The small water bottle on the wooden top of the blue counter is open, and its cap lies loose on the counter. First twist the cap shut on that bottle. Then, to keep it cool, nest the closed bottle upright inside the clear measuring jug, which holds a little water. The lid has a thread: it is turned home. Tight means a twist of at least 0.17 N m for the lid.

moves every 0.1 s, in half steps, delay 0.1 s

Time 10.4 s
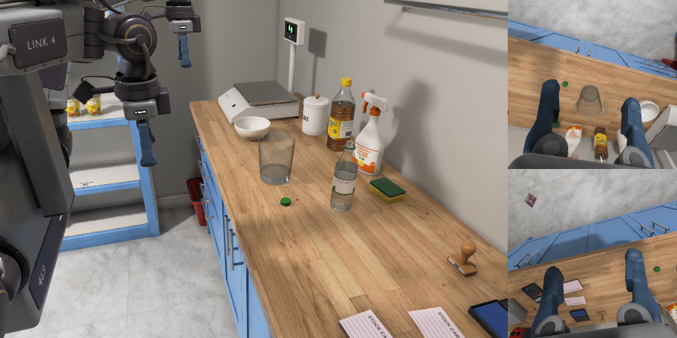C530 R458569385500600500473500596072e435516324 L460552473500600500473500596072e407519439

hold
B500501497
B500504489
B499507479
B499511468
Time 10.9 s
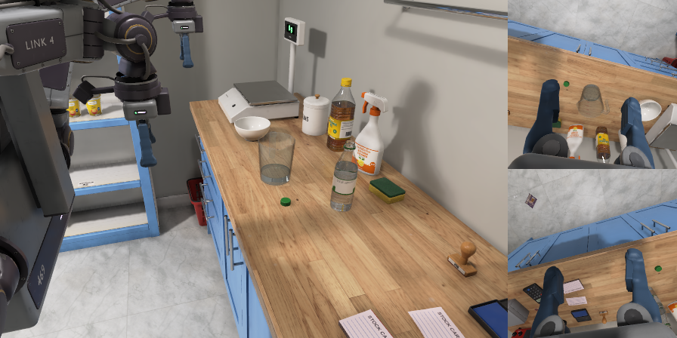C530 R458569385500600500475500597072e434516324 L462552473500600500475500597072e408519439

B499514458
B499517449
B499520441
B499523434
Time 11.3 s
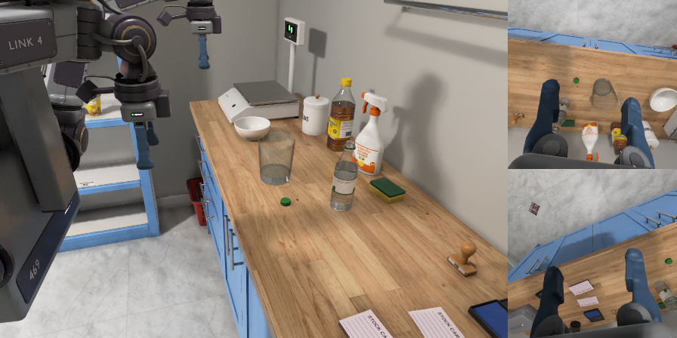C530 R458569382500600500489500599072e427516325 L474552469500600500489500599072e415519443

B499524429
B500525425
B500526423
B499527422
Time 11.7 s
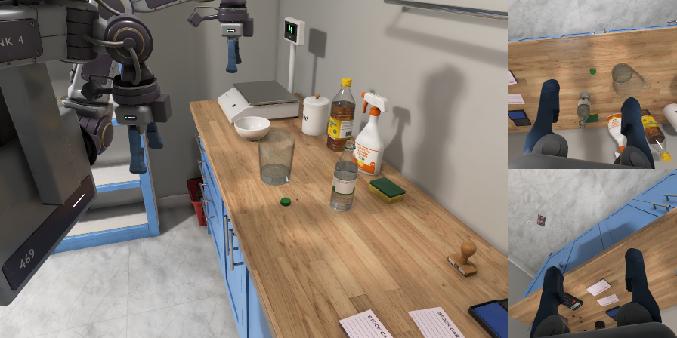C530 R459569379500600500511500599072e416516330 L494552460500600500511500599072e430519448

B499527422
B499526423
B499524427
B499523432
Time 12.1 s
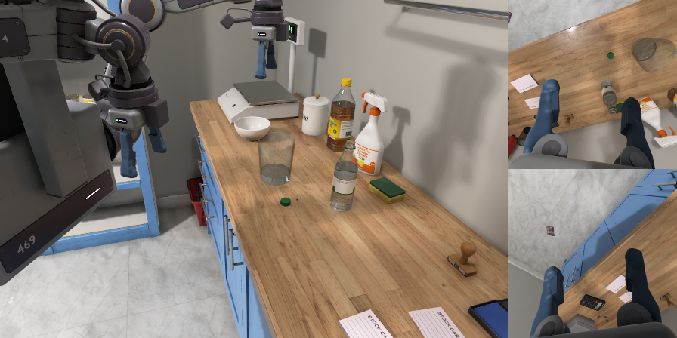C530 R459569376500600500534500594072e406516338 L511552446500600500534500594072e446519449

B500521438
B500519445
B499515454
B499512464
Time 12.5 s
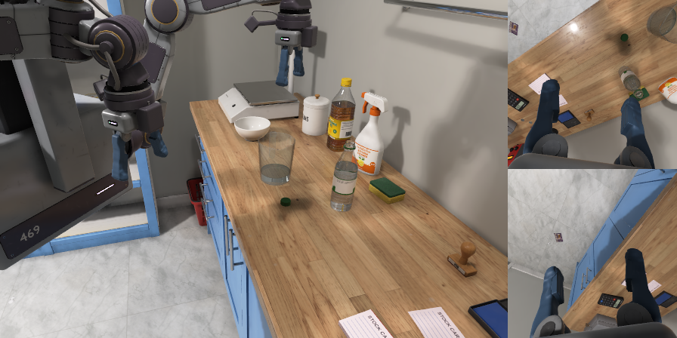C530 R458569373500600500550500586072e399516346 L523552433500600500550500586072e460519447

B499509474
B500506484
hold
hold
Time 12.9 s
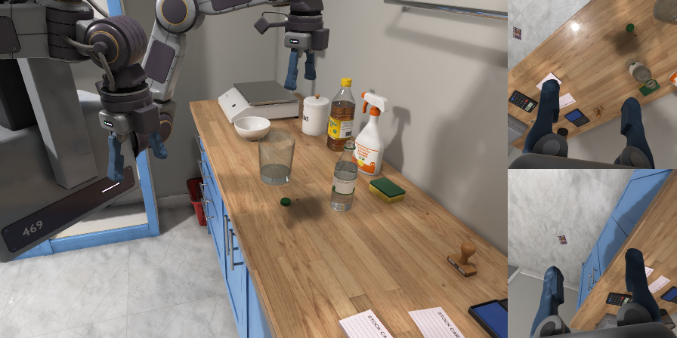C530 R458569372500600500556500583072e396516350 L526552427500600500556500583072e466519446

hold
hold
L500502502
L500514508500494500500
L500530516500486500497
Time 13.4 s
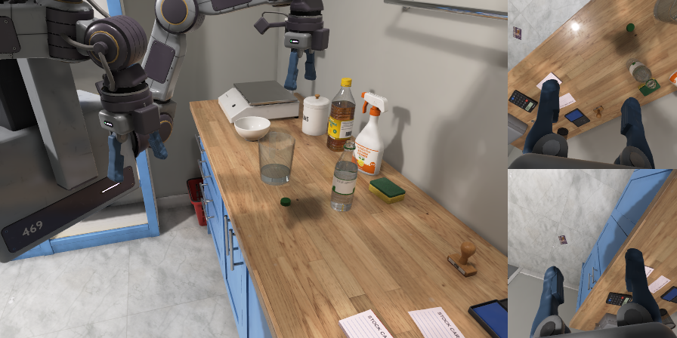C530 R458569372500600500556500583072e396516350 L526552428500600500556500583072e466519446

L499552528500474500500
L499572538500464500495
L499584546500458500500
L499590550500454500500
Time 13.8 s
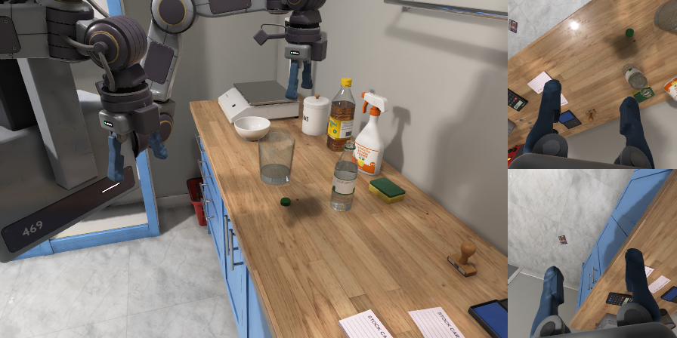C530 R458569372500600500556500583072e396516350 L526559431500600500546500589067e464518443

L499592552500452498500
L499592554502452498496
L499592554502452498500
L499594554502454500500
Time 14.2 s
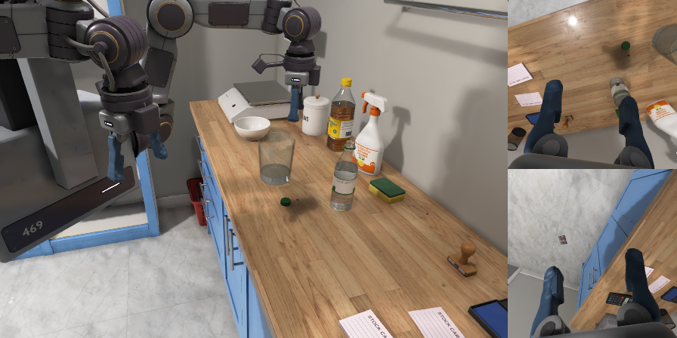C530 R458569372500600500556500583072e396516350 L526574439500600500522500598063e463518435

L499594552500454500500
L499594552500454500496
L499594552502452500500
L499594552502452500500
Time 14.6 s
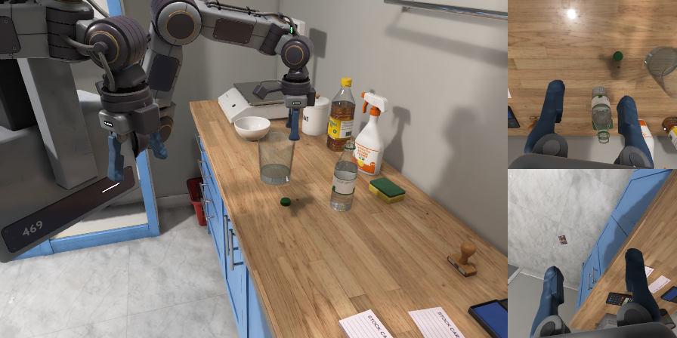C530 R458569372500600500556500583072e396516350 L526589448500600499496501600059e467520431

L499596552502452500500
L499596552502454498496
L499596550502454498500
L499596550500454500500
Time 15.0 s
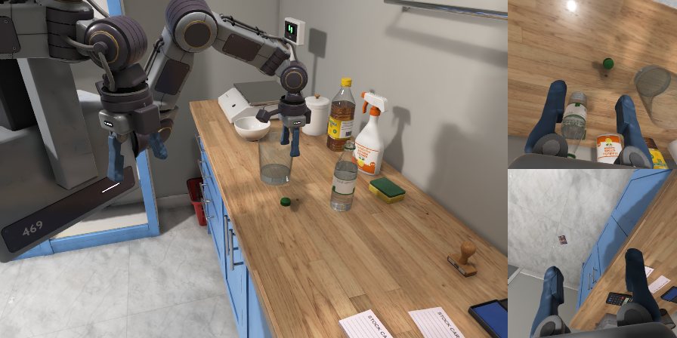C530 R458569372500600500556500583072e396516350 L526604456500600500470500595055e474524432

L499596546500452500500e557538526
L499598542500452500496
L499598538500452500500
L501598532500454500500
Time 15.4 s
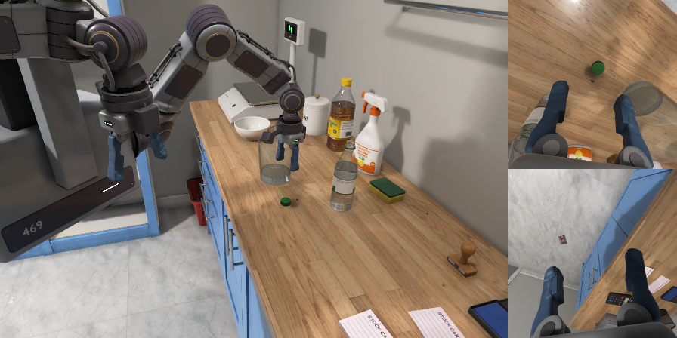C530 R458569372500600500556500583072e396516350 L526620464500600500446500584051e483529436

L501590524500458500500
L500580516500464498500
L500562508500472498500
L500544504500480498497
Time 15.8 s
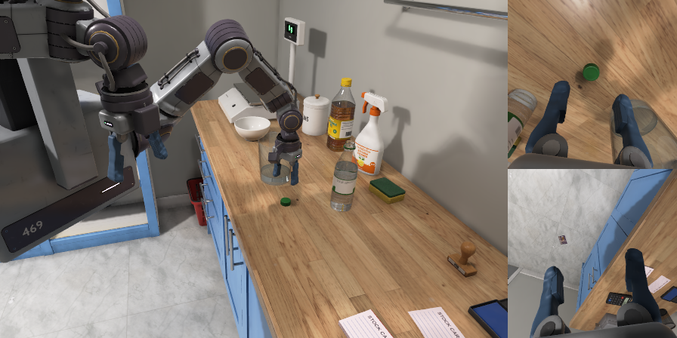C530 R458569372500600500556500583072e396516350 L526634468499600500428500569051e491537441

L500526500
hold
L500506500500498500500
hold
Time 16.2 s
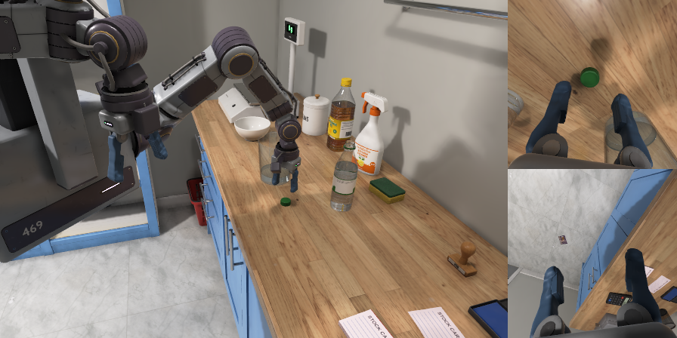C530 R458569372500600500556500583072e396516350 L526640469500600500422500563048e493539443

hold
hold
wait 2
L504520500
L508540500
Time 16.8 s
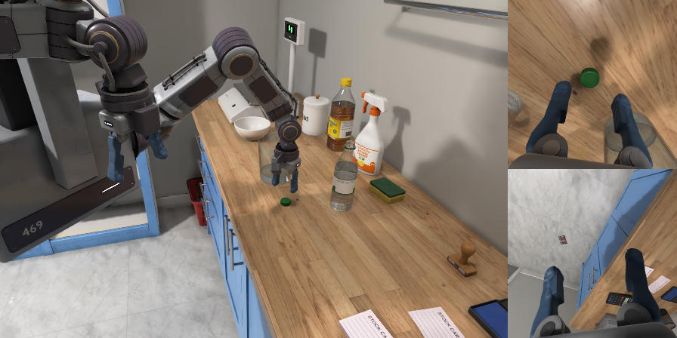C530 R458569372500600500556500583072e396516350 L526640469500600500422500562048e493540443

L510558502
L508562502
L504554502
L502542500
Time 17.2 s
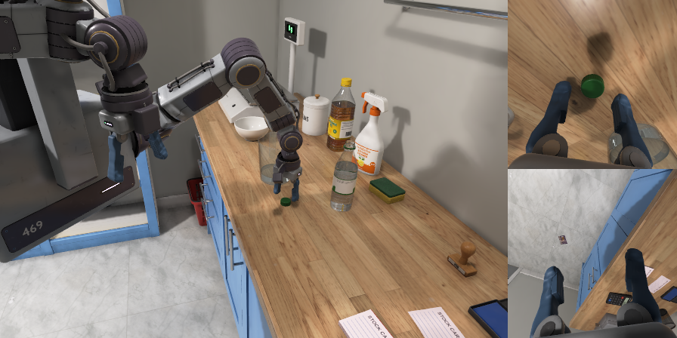C530 R458569372500600500556500583072e396516350 L527649469500600500422500562048e497545445

L500526500
hold
hold
L500502500500500500460
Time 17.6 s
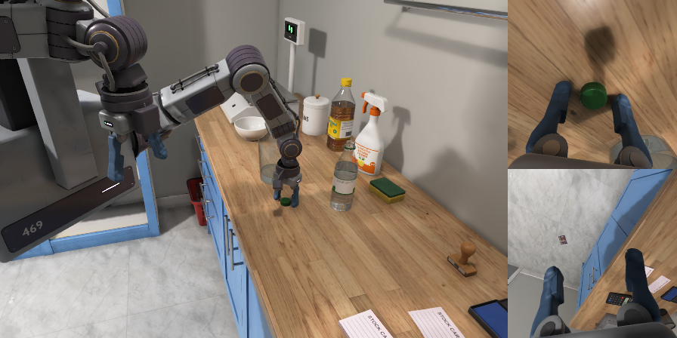C530 R458569372500600500556500583072e396516350 L527653469500600500422500562048e499549446

L500500500500500500460
L500500500500500500460
L500500500500500500460
L500500500500500500460
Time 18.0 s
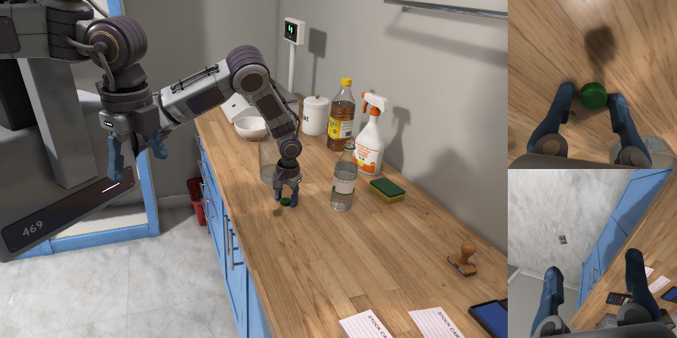C530 R458569372500600500556500583072e396516350 L527654469500600500422500562036e499549446

hold
hold
hold
L500498500
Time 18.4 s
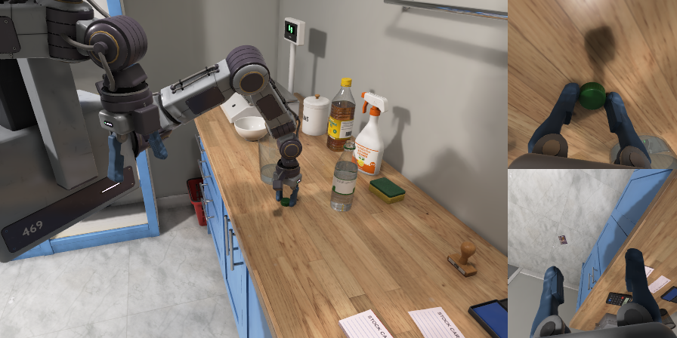C530 R458569372500600500556500583072e396516350 L527654469500600500422500562030e499549446

L500486500500492500500
L500470500500484500500
L502446500500472500500
L504426498500464500500
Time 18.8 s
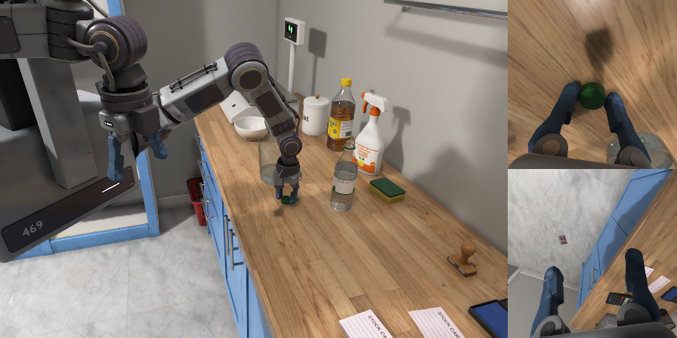C530 R458569372500600500556500583072e396516350 L527651469500600500419500558030e498548446

L510416496500458500500
L516412494500454500500
L524410493500452502500
L532410491500450502500
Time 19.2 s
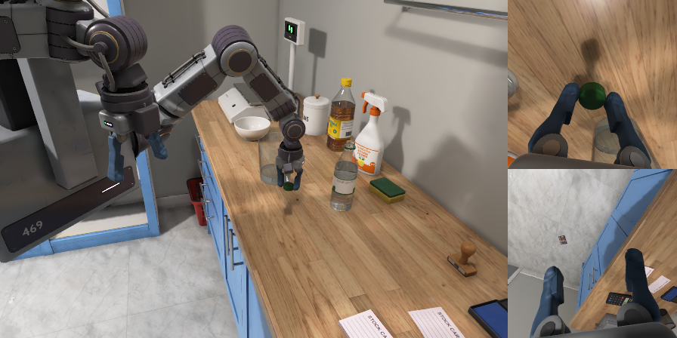C530 R458569372500600500556500583072e396516350 L529638468500600500408500538030e492539446

L538412489500450502500
L542414489500450500500
L544414487500452500500
L544414487500452500500
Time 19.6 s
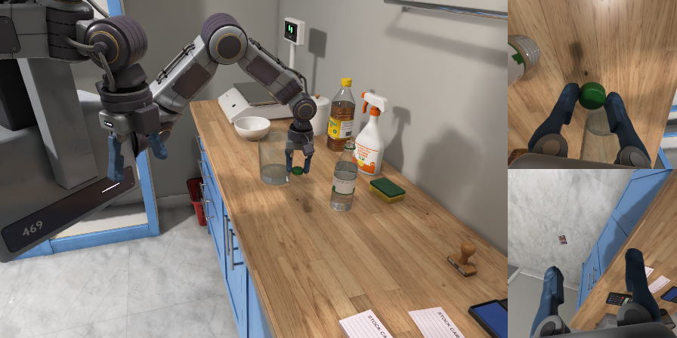C530 R458569372500600500556500583072e396516350 L535623467500600500401500511030e487533447

L544416487500452500500
L546420487500452500500
L550428489500452500500
L554434492500452500500
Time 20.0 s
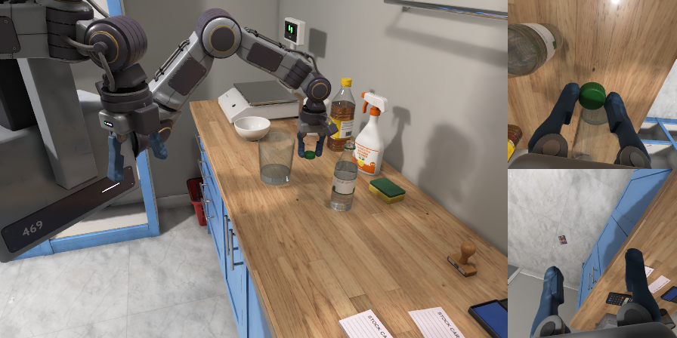C530 R458569372500600500556500583072e396516350 L542610465500600500401500485030e484530448

L558444496500452500500
L562452498500452500500
L566462502500452498500
L570472504500452498500
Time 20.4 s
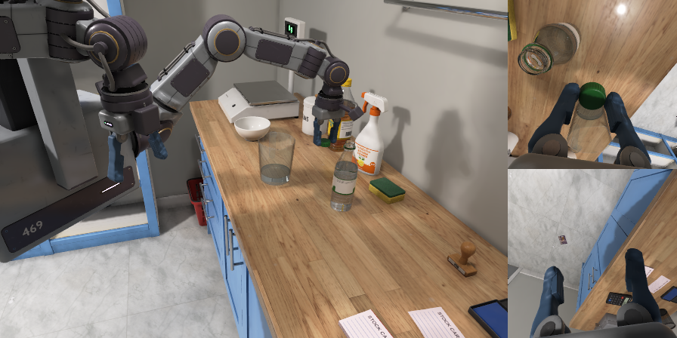C530 R458569372500600500556500583072e396516350 L552601464499600500409499459030e487533451

L568484506500456498500
L564494508500462500500
L552500507500470500500
L540504507500478498500
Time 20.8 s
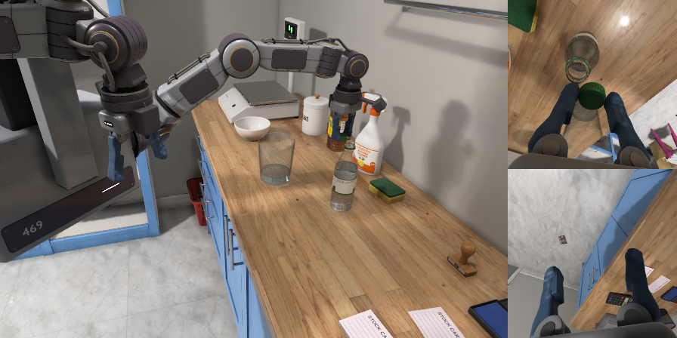C530 R458569372500600500556500583072e396516350 L562598465499600500421499439030e494543452

L524504505
hold
L504502500500498500500
hold
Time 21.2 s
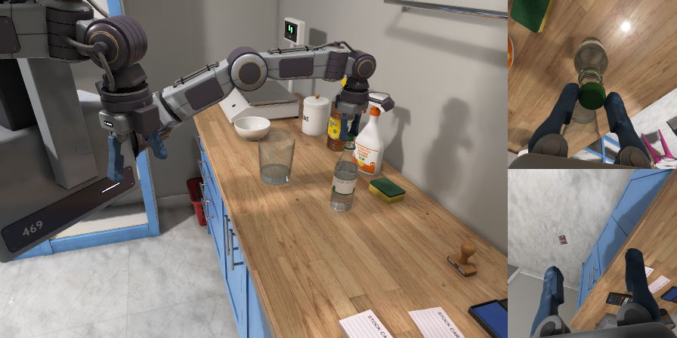C530 R458569372500600500556500583072e396516350 L566598466500600500426500433030e499550453

L500500500
hold
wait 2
L504502500
L508502500
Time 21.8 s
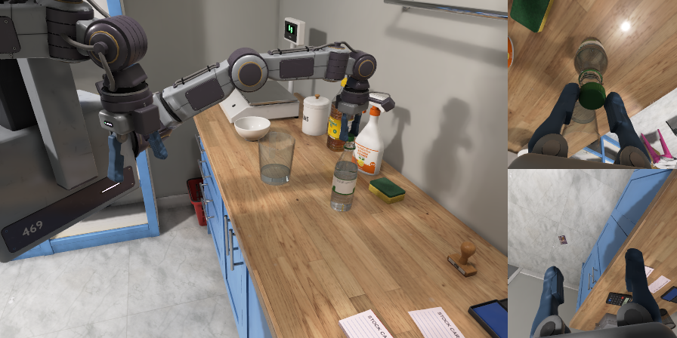C530 R458569372500600500556500583072e396516350 L566598466500600500426500433030e499550453

L510502498
L510502498
L508506498
L504510500
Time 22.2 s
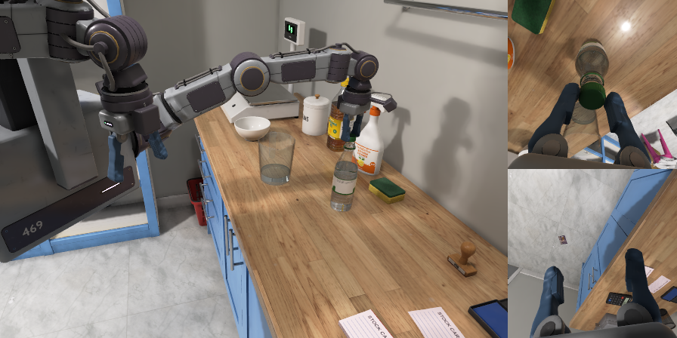C530 R458569372500600500556500583072e396516350 L567599465499600500426500433030e500553453

L502512500
L502512500
L500510500
L500508500
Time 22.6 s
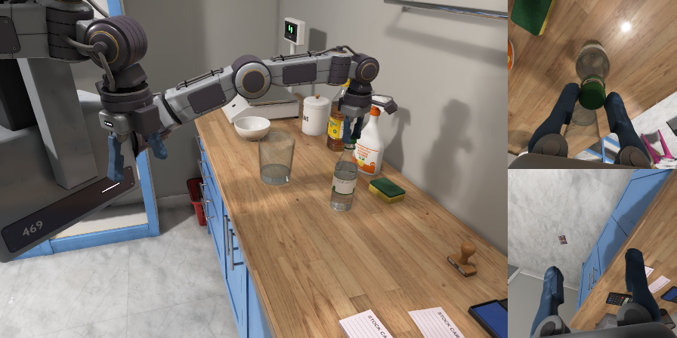C530 R458569372500600500556500583072e396516350 L568600465500600500426500433030e501555453

L500500500
hold
hold
L500500500
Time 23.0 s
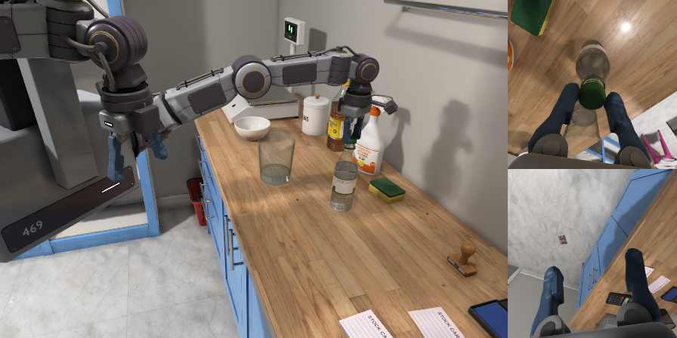C530 R458569372500600500556500583072e396516350 L568600465500600500426500433030e501555453

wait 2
L500498498
L498496498
hold
L500500498
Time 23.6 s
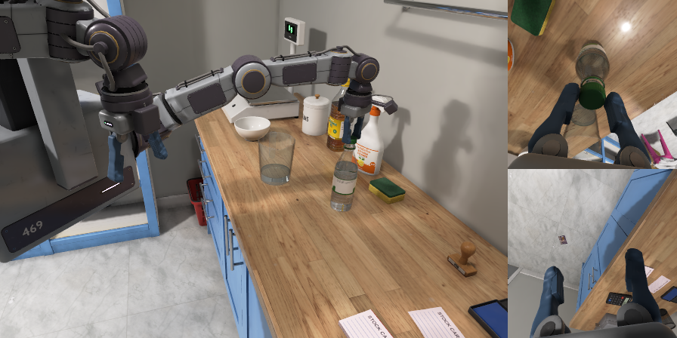C530 R458569372500600500556500583072e396516350 L568600465500600500426500433030e501555453

L500504500
L500508500
L500508500
L500508500
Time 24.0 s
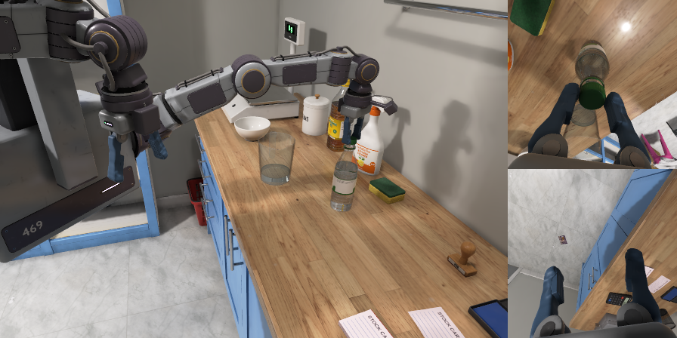C530 R458569372500600500556500583072e396516350 L568601465499600500426500433030e501554453

L500506500
L500508500
L500508500
L500508500
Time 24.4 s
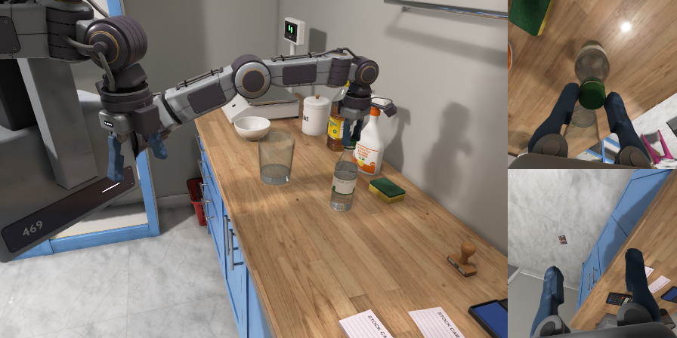C530 R458569372500600500556500583072e396516350 L568602465500600500426500433030e501554453

hold
L500500500
hold
hold
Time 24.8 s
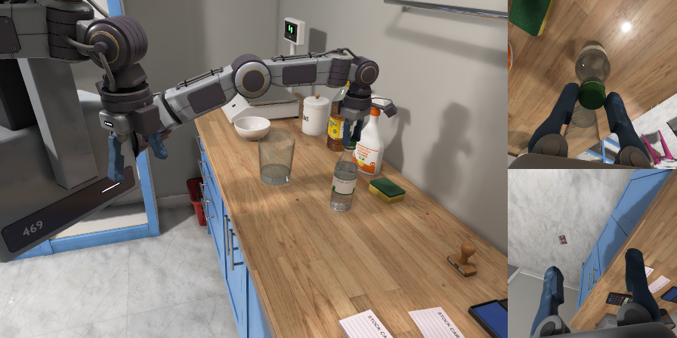C530 R458569372500600500556500583072e396516350 L568602465500600500426500433030e501554453

hold
hold
hold
R496512490496496496500 L500502500500512500500
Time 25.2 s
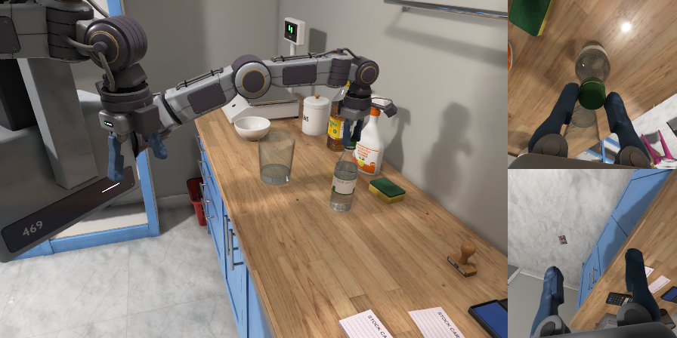C530 R458569372500600500556500583072e396516350 L568602465500600500426500433030e501554453

R491524478492490490500 L500506500500528500500
R485542464489484482500e473496457 L500508500500560500500
R481556453485478474500e472498439 L498508500500590500500
R485566452483474470500e476502431 L498510500498618500500
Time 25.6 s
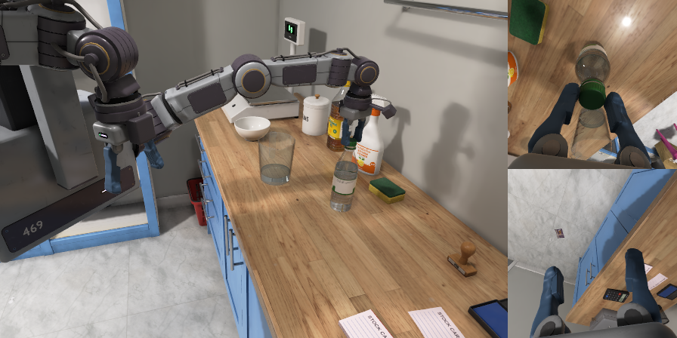C530 R456574369507600496551500586072e394516347 L568602465500600500414500448030e501554453

R489568454483472466500e484508430 L498510500498636500500
R497566462483472466500e494512434 L500510502500646500500
R505564470485472464500e504516440 L500510502500650500500
R513562480485470464500e515520448 L500510502500652500500
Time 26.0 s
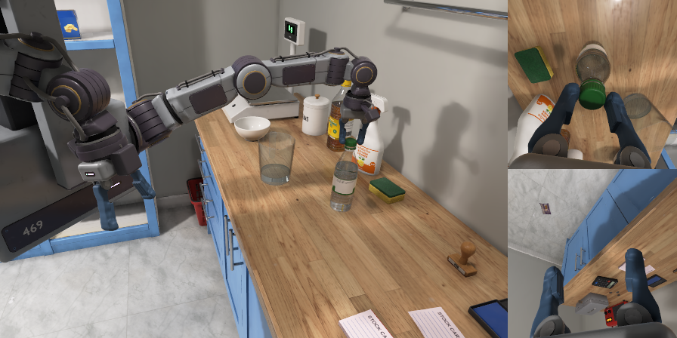C530 R455585362526596490538500593072e391517336 L568602465500600500402500519030e501556455

R518560489487470462500e527522455 L498510502500652500500
R524556497489470462500e539524461 L498510500500652500500
R532554503491472460500e549526467 L500510500500652500500
R538552511493470460500e555526482 L500510500500652500500
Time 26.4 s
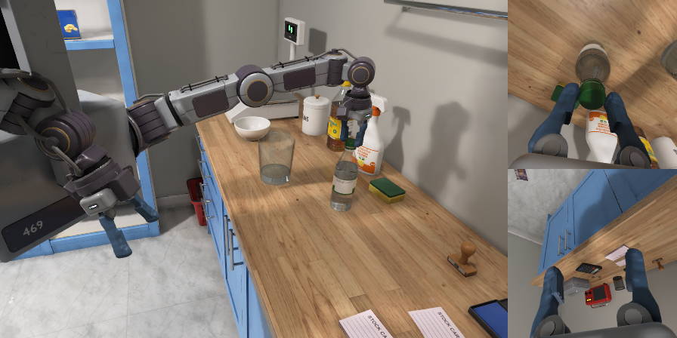C530 R458595360547588489522500598072e395520328 L568602465500600500448500586030e502561458

R542552517495470460500 L500510502500652500500
R545550525497470460500 L500510500500652500500e502510502
R549548529499472462500 L498510500500652500500
R555548536499472460500 L500510500500652500500
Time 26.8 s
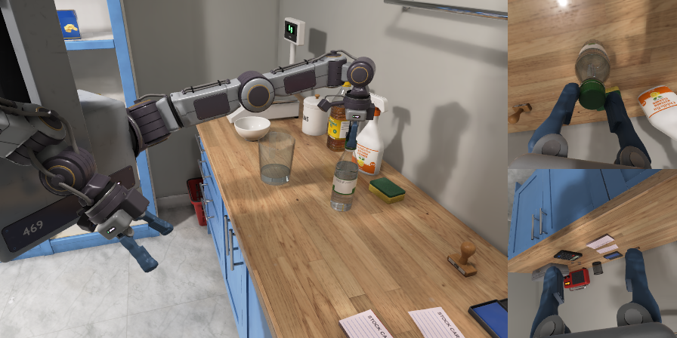C530 R465603362566575496506500600072e404524327 L568602465500600500529500596030e503565459

R559546542501472460500 L500510500500652500500e500502500
R565546548503470460500 L500510500500654500500e500504500
R569544552505470460500 L500510500502652500500e498498500
R572542556505470460500 L500510500502640498500
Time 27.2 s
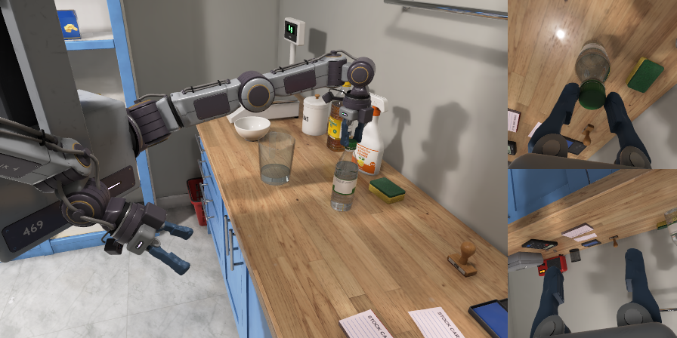C530 R475610370580559509490500599072e417531329 L568602465500600499590500543030e503565459

R574542558507472460500 L500510500500624498500
R576542560509472460500 L500510500500600500500
R576540556509474460500 L500510500500578500500
R573532550509476462500 L500508500500550500500
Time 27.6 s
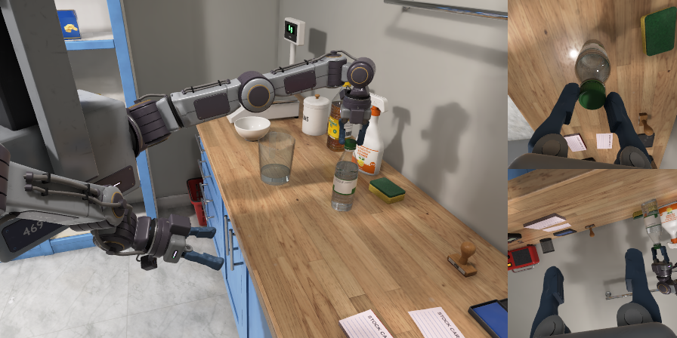C530 R487618380588541525473499596072e429546325 L568603465500600500598500479030e503565459

R565524544509478466500e551564553
R551516535509482474500e539558541
R535512527507486480500e527550525
R522506517e516534514
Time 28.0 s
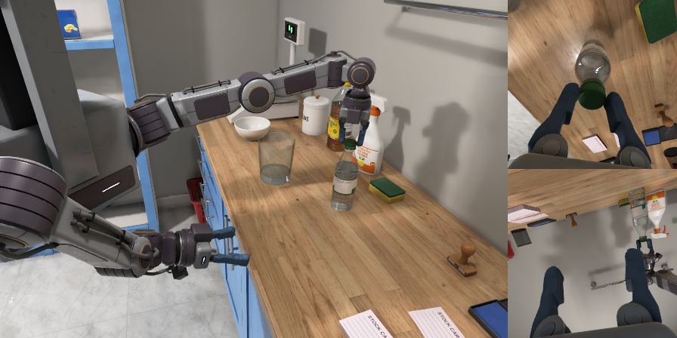C530 R497622387590525536463500593072e437557331 L568603465500600500593500463030e503566459

Re508520508 L500508500
hold
hold
hold
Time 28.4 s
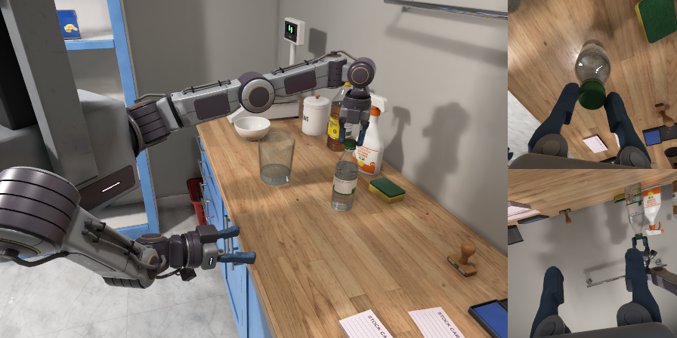C530 R499622389590521538461500592072e439561332 L568603465500600500593500463030e503566459

hold
Le498494500
Le494476496
Le490458492
Le488450486
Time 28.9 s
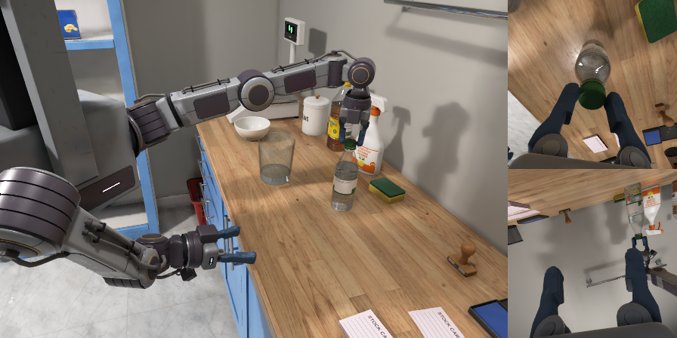C530 R499623389590521539460500592072e439561332 L568603465500600500593500463030e503564459

Le489452482
L498504500
Re500506494 L498492498e490470486
L492478490500500498500e486462486
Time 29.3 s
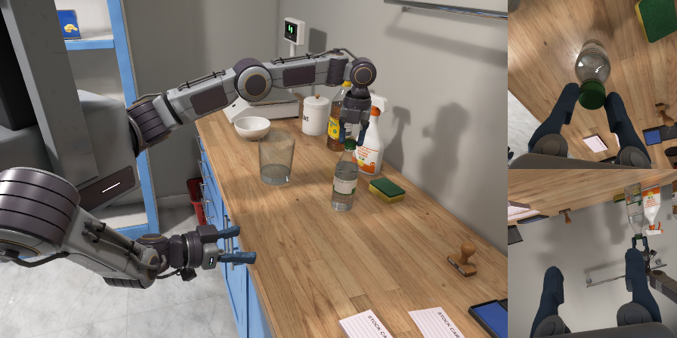C530 R499623389590521539460500592072e439561332 L568603465500600500593500463030e501557456

L475470463
L454470437
L432478414
L417486402
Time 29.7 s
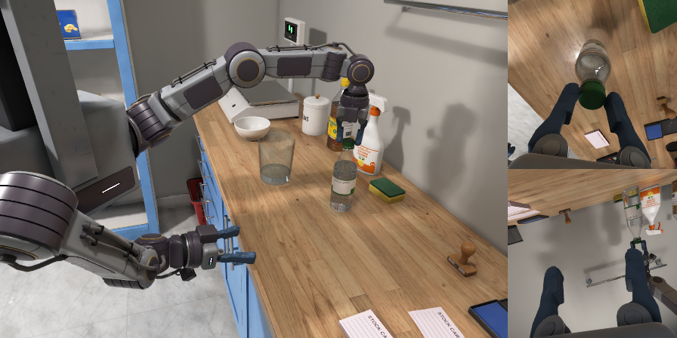C530 R499622388590521539460500592072e438561331 L564599459501600500593499462030e497548452

L411490395
L409492391
L409496387
L411496387
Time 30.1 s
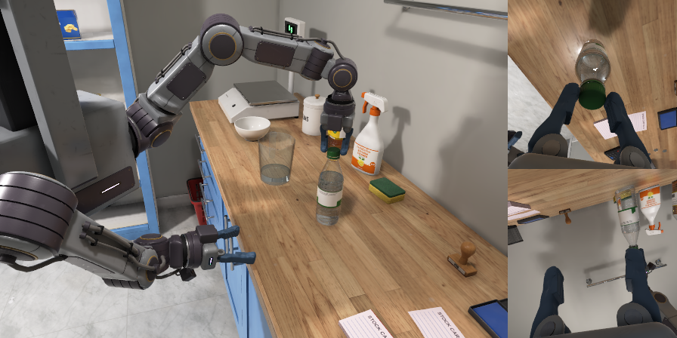C530 R499622388590521539460500592072e438561331 L550598442501600500593499463030e486532441

L411498385
L413500386
L413504386
L417506386e441482446
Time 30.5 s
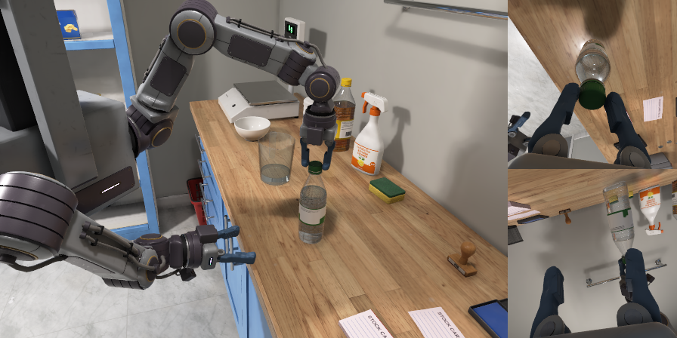C530 R499623388590521539460500592072e438561331 L536598424501600500593499463030e475525431

L423510390e449488451
R504502502e502510494 L431512396e459492459
R516506508e504522490 L440514410e469496469
R534510515e506530496 L452512425e477500475
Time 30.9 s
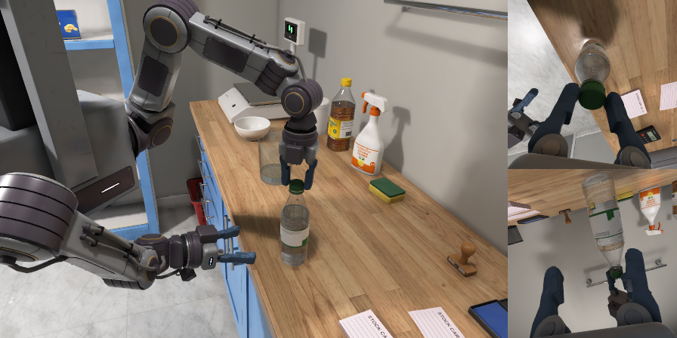C530 R499623389590521539460500592072e438562331 L524600407501600500593499463030e466522423

R551514521e510542502 L466510443e485502482
R559516526500498500500e510552502 L477508459500500500500e492502488
R553516521e510546506 L487508476
R542512517e508534508 L494510488
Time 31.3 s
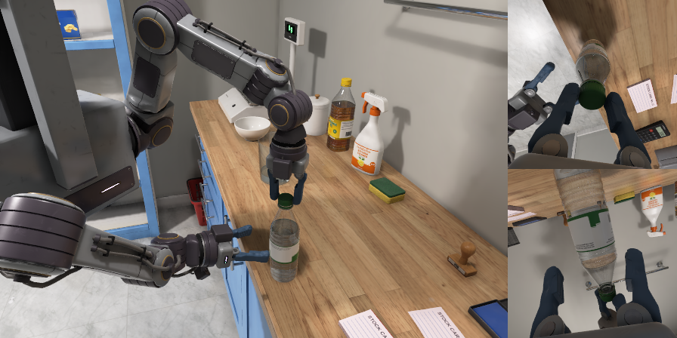C530 R507625392590521539460500592072e440568331 L518602398501600500593499463030e463522419

R524508509500500500500e504522504
Re502510504
L498508498
R500500500
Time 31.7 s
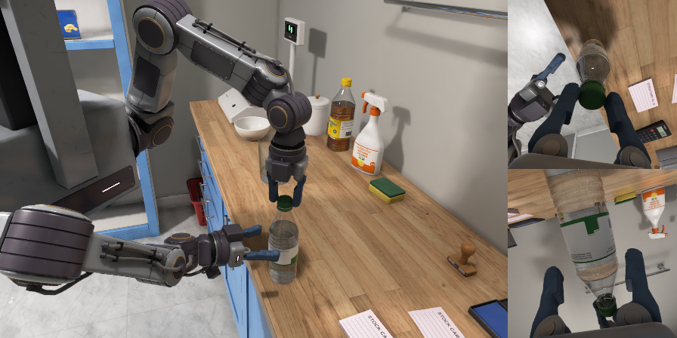C530 R511626394590521539460500592072e441572332 L518602397501600500593499463030e463522419

hold
hold
R514502506e502514498
R528502513e502532498
